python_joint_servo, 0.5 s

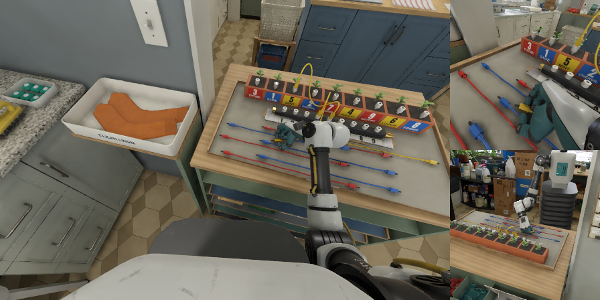R joints 14 10 99 37 -77 8, 503 -178 12, -10 47 -87, 99 11 -6, 9, tips 18 29 107, 18 64 108, 6 43 74, -10 40 66, -21 39 59. Torso joints 384. Base. Head 3 57. Camera 69 1 631, 53 3 -85, 6 -100 0
arm.servo_j([0.238, 0.177, 1.729, 0.637, -1.344, 0.143])
arm.gripper.move(0.009)
arm.move_thumb(0.018, 0.029, 0.107)
arm.move_index(0.018, 0.064, 0.108)
arm.move_middle(0.006, 0.043, 0.074)
arm.move_ring(-0.010, 0.040, 0.066)
arm.move_little(-0.021, 0.039, 0.059)
torso.move(0.384)
base.move(0.000, 0.000, 0.000)
head.move(0.057, 0.994)

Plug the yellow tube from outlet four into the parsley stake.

arm.gripper.move(0.002)
arm.move_thumb(0.018, 0.031, 0.106)
arm.move_index(0.019, 0.054, 0.108)
arm.move_ring(-0.010, 0.041, 0.066)
